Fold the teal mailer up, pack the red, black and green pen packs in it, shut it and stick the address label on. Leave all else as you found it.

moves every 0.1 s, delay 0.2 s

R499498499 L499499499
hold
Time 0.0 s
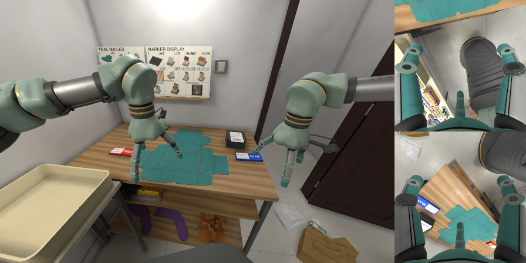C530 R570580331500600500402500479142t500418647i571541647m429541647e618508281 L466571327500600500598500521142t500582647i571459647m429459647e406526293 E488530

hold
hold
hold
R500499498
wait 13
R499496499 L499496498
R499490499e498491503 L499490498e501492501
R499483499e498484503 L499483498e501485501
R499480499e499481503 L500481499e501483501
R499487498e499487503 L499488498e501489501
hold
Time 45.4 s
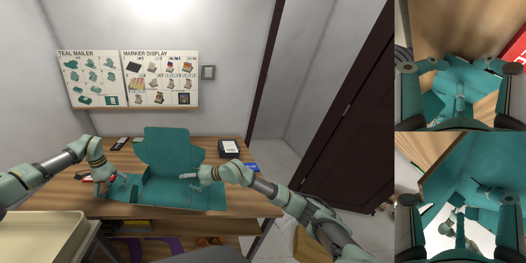C530 R490628357422553533473519406069t500457645i537521646m463522646e596611304 L404634345510599491424514563049t500534634i527484633m472484633e383570282 E488530

Rt500504500 L518466500497501496500t500497498
L521467500496500495500
L523468499496500495500t500497499
L527470499496501495500t500497499
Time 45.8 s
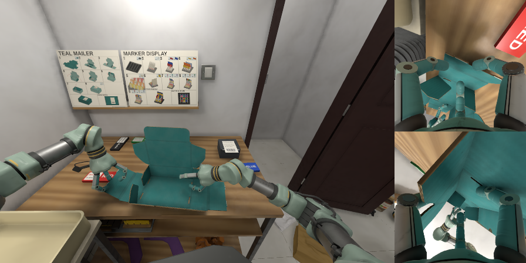C530 R490628357422553533473519406069t500457645i537521646m463522646e596612304 L408623345514598488425519563048t500533633i527484633m472484633e384564284 E488530

L529473499496501495500
L534478499495501495500t500498500
L539483499495500494500
L543489498495500493500t500500501
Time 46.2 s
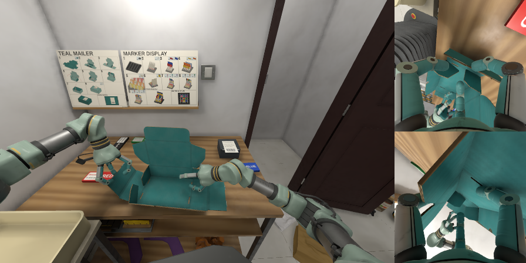C530 R490628357422553533473519406069t500458645i537521646m463522646e596612304 L417613345520596483426527562047t500531632i527484633m472484633e387559287 E488530

L546494497495500493500t500500501
L547497495495500494500
Rt500503500 L549499495495500495500t500500501
L550503495496501495500i502503500
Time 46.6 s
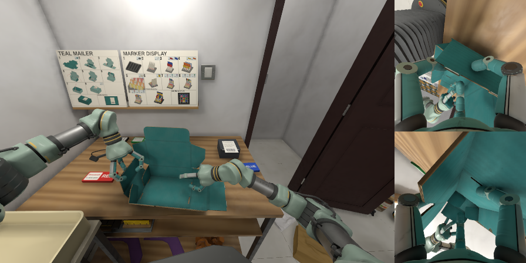C530 R490628357422553533473519406069t500458645i537521646m463522646e596612304 L433608344528593477428536560048t500532633i526482633m472484633e392558291 E488530

Ri528509498 L547506495496502496500t500499502i504506500
Rt500503499 L533505496498502496500
L518504498t500494501i506511499
Ri528508497 Lt500495500i502504499
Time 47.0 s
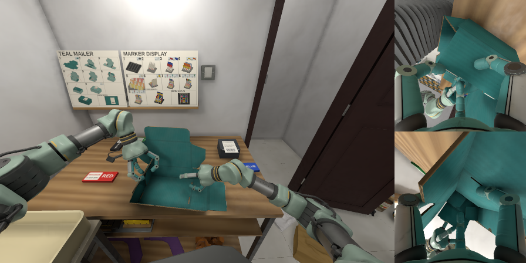C530 R490628357422553533473519406069t500457646i537521646m463522646e596612304 L450608343532591473429542557051t500536634i525478633m472484633e399560296 E488530

Lt500497501i500500499
Li499498500
L497498499
L479492501498500498500
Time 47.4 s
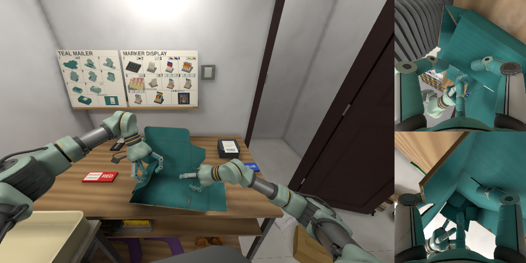C530 R490628357422553533473519406069t500458645i537522646m463522646e596611304 L453609342533590472431544558047t500530634i528485632m472484633e401562297 E488530

Ri528507497 L458484504496500496500
L443480505496499494500t500502501
L440481503497497494500t500503501i501499502m499499502
L442488497501491494500t500506505i509494513m491495512e474497482
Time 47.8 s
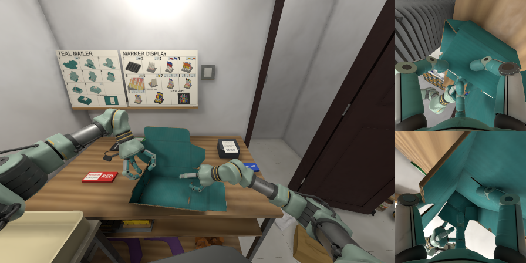C530 R490628357422553533473519406069t500458645i537522646m463522646e596612304 L443605343536588469433548556046t500529635i528484632m472484633e399559296 E488530

L445495492504485495500t500517511i511493513m490494512e462509471
L449503487506481496500m491495510
L453505486507480496500i505497504m494497505
L456507486507480496500t500504502
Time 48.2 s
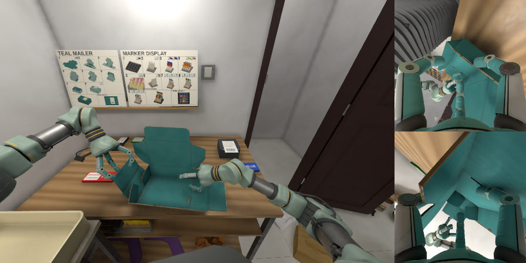C530 R490628357422553533473519406069t500458645i537521646m463522646e596612303 L421602342547585476430552548068t500541643i537478644m464479643e389557288 E488530

L457508486507480496500t500501500m498499501
L458514485507481496500
Ri527507498 L462522484507483497500
L476535483505488498500
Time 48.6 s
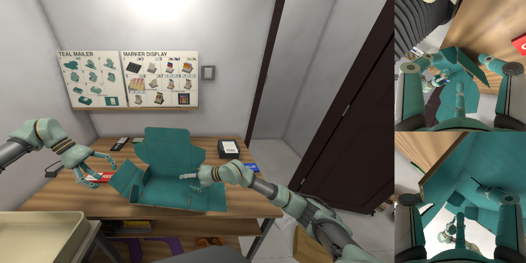C530 R490629357422554533473519406069t500457645i537521646m463522646e596612303 L405605338554584497422552534078t500548647i541476647m459477647e374565272 E488530

L496542483502493499500
L524533485501494500500
L546515488502493500500
L556502489504490502500
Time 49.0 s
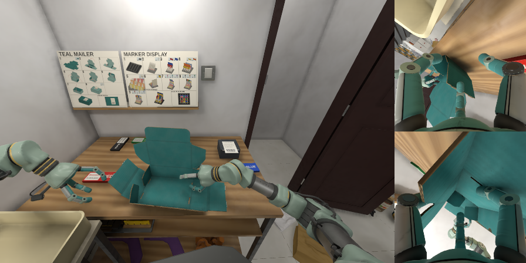C530 R491629357422554533473519406069t500457645i537521646m463522646e596612304 L398618332556582510419553525078t500548646i541476647m459477647e366574257 E488530

L555500489506487504500
Rt500503500 L546501490508485507500
L537502491510484508500
L531502492511484509500m500499500
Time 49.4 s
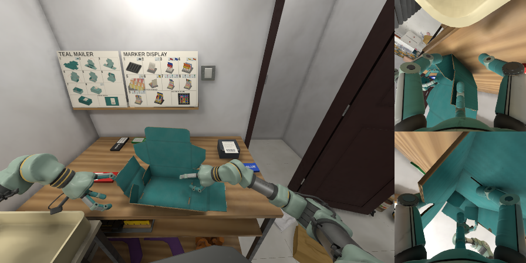C530 R490629357422554533473519406069t500457645i537521646m463522646e596612304 L417621328550583523414548516078t500548646i541476647m459477647e364580250 E488530

L528502494511485508500t500499500i499501500m501500500
L523500503510491507500t500495500i494503500m506502500
L518497513509498507500t500491499i488507498m512506498
L514495521507504507500t500483497i479512495m521511495
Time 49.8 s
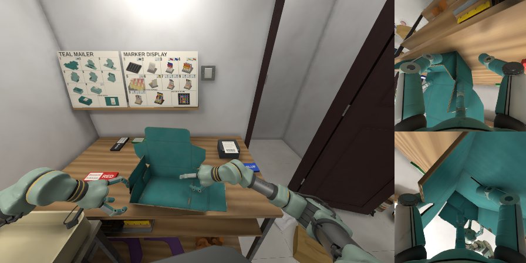C530 R490629357422554533473519406069t500457645i537521646m463522646e596612304 L427622327534583543407536504078t500547646i540477647m459478647e364583247 E488530

L512495522506507506500t500501500i502499500m497497500
Ri526507498 L511496520505511504500t500506501i508495501m490493502
L511498515503516503500i514492503m483488504
L511500511499519502500i510494501m487488502
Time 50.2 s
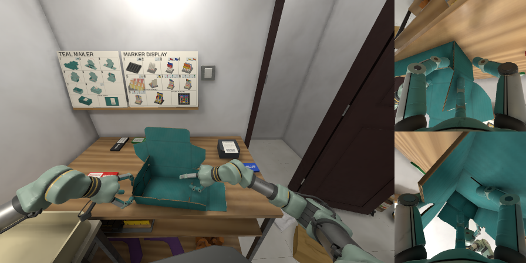C530 R490629357422554533473519406069t500457645i537521646m463522646e596612304 L432620334530582549405528512054t500538645i530483645m472485644e367584254 E488530

Rt500504500 L512502509496520502500i506496501m490489502
Rt500504499 L512505506491516504500m494490501
L512508504486512507500t500497497i502498499m502496498
L510511501485509512500i501499499m504500500
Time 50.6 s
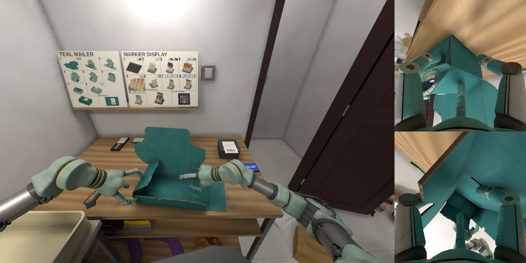C530 R491629357422554533473519406069t500457646i537521646m463522646e596612304 L436620338538583541409526533079t500544646i544475647m456478647e370584259 E488530

L509512500486508515500t500495495m511505495
L508513497489508518500t500495495m511505494
L507514496492508520500t500494493m512504493
L506515495493509521500t500489491m508502498
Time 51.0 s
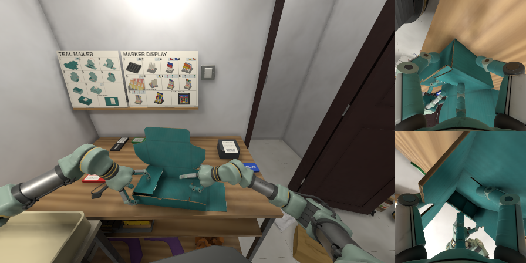C530 R490629357422554533473519406069t500457645i537521646m463522646e596612304 L438624338529593522410519540077t500540642i545474646m457478644e375579271 E488530

L505513496494510519500m502500503
L500511496494512514500
Ri526506498 L494509497493515509500
L490508496492517506500t500499504i492505500m511506496
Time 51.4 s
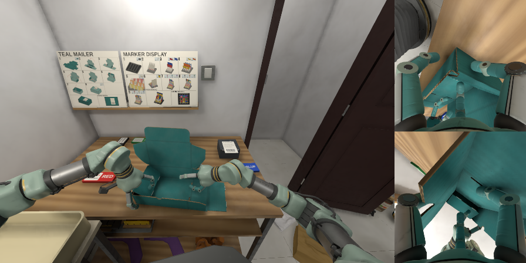C530 R490629357422554533473519406069t500457645i537521646m463522646e596612304 L440629337507599512413501550066t500529633i545474646m463479642e383573282 E488530

L490507497493518505500t500506508
L492506498495518503500m511506496
L493505500497519502500t500504502i495502499m507504496
L495505501498519501500t500499498i497502499m506504496
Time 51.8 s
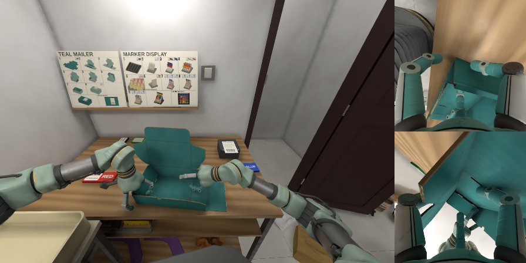C530 R490629357422554533473519406069t500457645i537521646m463522646e596612304 L437633335501600502426499568059t500531638i539478646m468481641e386569285 E488530

L497505502499519501500
L498505502500519500500
L498505501500519500500
L497503501500513500500
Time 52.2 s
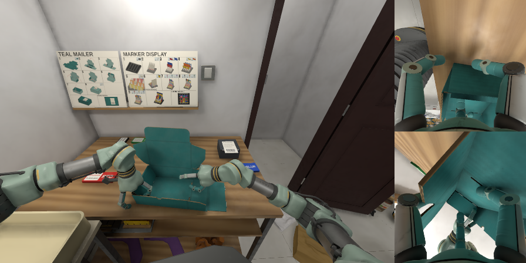C530 R490629357422553533473519406069t500457645i537521646m463522646e596612304 L435634336500600499445500584055t500532638i535480645m469484638e386568286 E488530

Li498501500m505501499
Lt500499499i497501500m506501498
L499501499t500498499i494503500m509503496
Lt500496497i494503499m510503496
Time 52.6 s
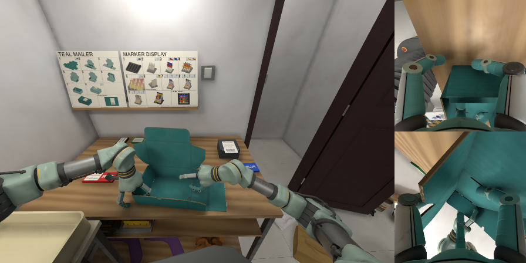C530 R490629357422553533473519406069t500457645i537521646m463522646e596612304 L435635336500600499458501591055t500532637i535480645m470485637e387567286 E488530

Lt500496497i494503499m510504496
Ri526505498 Lt500496497i495503499m510504496
Lt500497498i495503499m511504495
Rt500503500 Li495503498m512504494
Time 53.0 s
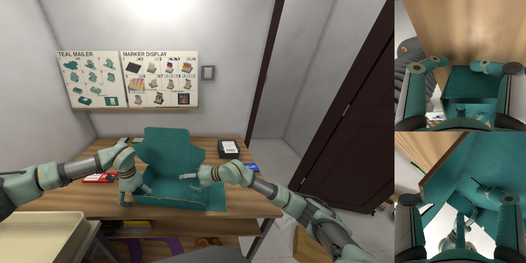C530 R490629357422553533473519406069t500457645i537521646m463522646e595612303 L435636336500600499458501591046t500528634i528483645m471486636e387567286 E488530

Lt500498498i495503498m513505493
Lt500497498i495503499m513505493
Lt500497497i495503499m513506492
Lt500490496i492505489m519509490
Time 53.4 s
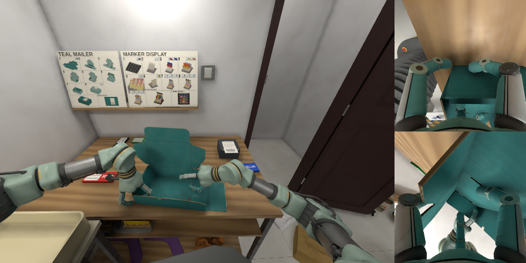C530 R490629357422553533473519406069t500457645i537521646m463522646e595612303 L435636336500600499458501591038t500525632i523487643m473486634e387567286 E488530

Lt500491496i492504488m519509489
Lt500486496i491505481m524512488
Li495502489
Lt500490497i497501495m522512487
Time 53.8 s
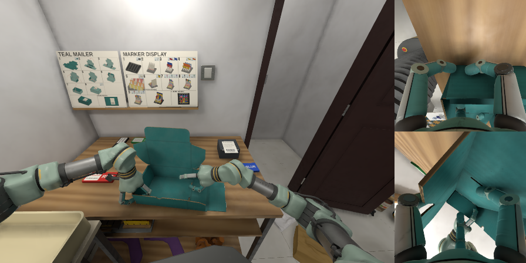C530 R490629357422553533473519406069t500457645i536521646m463522646e595612303 L435636336500600499459501591024t500518629i515492633m478488632e387568286 E488530

Lt500491496i501498502m522513485
Rt500503499 Lt500491495i501497504m523514483
Lt500490493m524515481
Li499499501m524515480
Lt500490492i497501499m524515479
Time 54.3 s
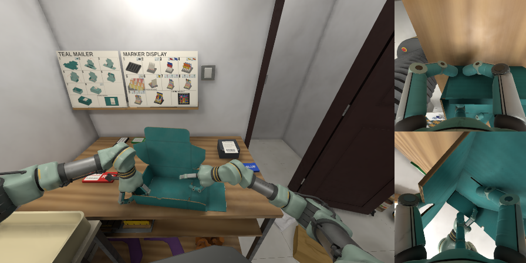C530 R490629357422553533473519406069t500457645i536521646m463522646e596612303 L435636336500600499458500591019t500514630i513493628m480488634e387567286 E488530

Lt500489492m524516478
Lt500492493i498501499m520513484
L499500499t500497498i500499500m507505496
L498500499t500501500i501499500m499500500
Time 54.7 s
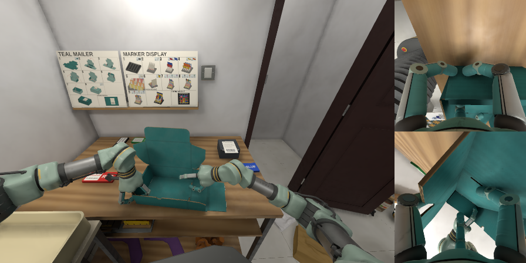C530 R490629357422553533473518406069t500457645i536521646m463522646e596612303 L435636336500600499458501591018t500513630i513493629m481488634e387567286 E488530

L498501499t500502500i503498500m498499500
L497502499t500504500i504497500m498499500
Li503498500
L498502500i501499500
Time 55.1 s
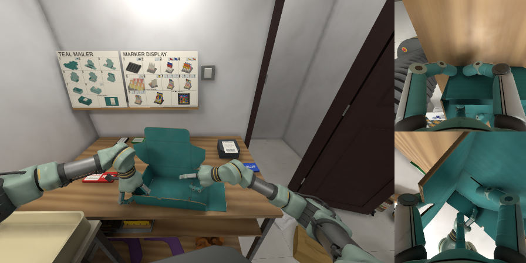C530 R490629357422553533473519406069t500457645i537521646m463522646e596612304 L435636336500600499458501591022t500515630i514492629m477487634e387568286 E488530

Rt500504500
Lt500498503i500501504m503501498
hold
Rt500504499 Li499501503
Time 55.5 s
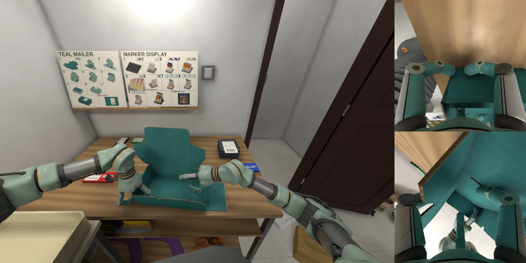C530 R490629357422553533473519406069t500457645i537521646m463522646e596612304 L434636336500600499458501591027t500518630i516490629m475486635e386568286 E488530

Lt500497501i496502501m502501499
Lt500497500i495502500
Lt500496500i495503500
Lt500496500i495503500m502501499
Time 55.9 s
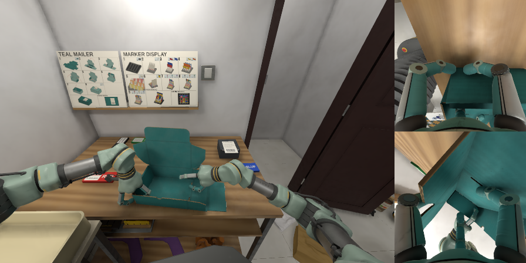C530 R490629357422553533473519406069t500458645i537521646m463522646e596612303 L434637336500600499458501591024t500515633i515492633m475486634e386568286 E488530

Li495503500
Lt500496500i495503500
Lt500496499i495503499m501500499
Ri526505497 Lt500495499i495503499
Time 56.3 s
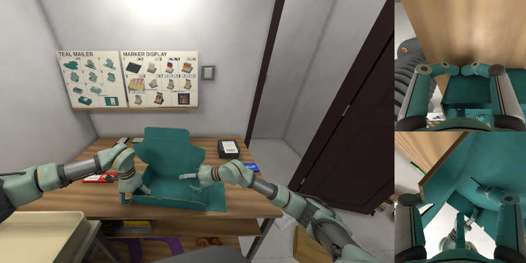C530 R490629357422553533473519406069t500457645i537521646m463522646e596612304 L434637336500600499458501591017t500510633i509495633m475486633e386568286 E488530

Lt500499500i499501499m502501499
Lt500495496i491505493m511506495
L500499500t500489491i484509485m519511489
Ri527505498
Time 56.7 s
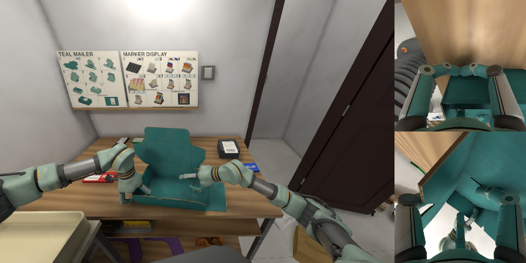C530 R490629357422554533473519406068t500457645i536521645m463522646e596612303 L434637336500600499458501591014t500508633i507496634m474485633e386568286 E488530

Lt500489492m515509491
Li485510487
Rt500503500 Lt500489492i484510486m514508492
Lt500487490i482511483m516509489
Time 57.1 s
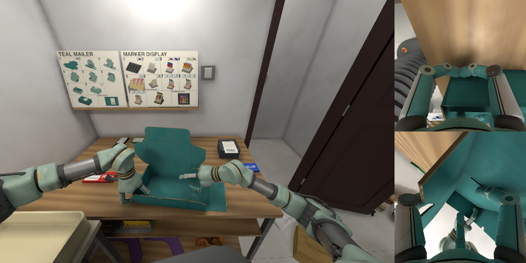C530 R490629357422553533473519406068t500457645i536521645m463522646e596612303 L434637336500600499458500591006t500506631i505496632m481489631e386568286 E488530

Ri528505499 Lt500486488i480512480m517510487
Lt500485488i479513479m518510486
Li478513479
Lt500492494i488507491m510506494
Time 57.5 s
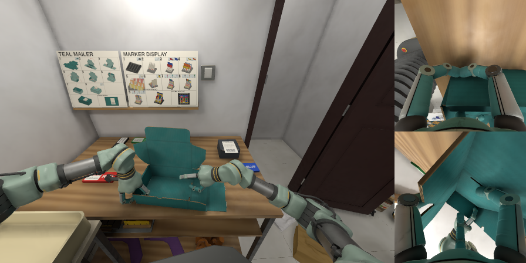C530 R490629357422553533473519406069t500457645i536521645m463522646e596612303 L434637336500600499458500591005t500505631i505496632m482490631e386568286 E488530

Rt500504499i527505498 L500500500t500501500i499500500m500500501
L500501500t500502500i501500500m499499500
L500502500t500503500i502499500m497499500
L500492500t500503499i503498499m497499499
L500474500t500511500i510494499m494497499
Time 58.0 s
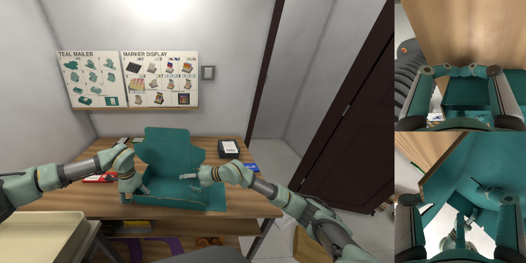C530 R490629357422553533473519406069t500457645i537521646m463522646e596612303 L434637336500600500458500591009t500507632i506496633m480488632e386568286 E488530

L500457500t500515501i513493500m489494505
L501450500m489494506
L505458507t500503501i503499501m496498501
L513472521m501501497
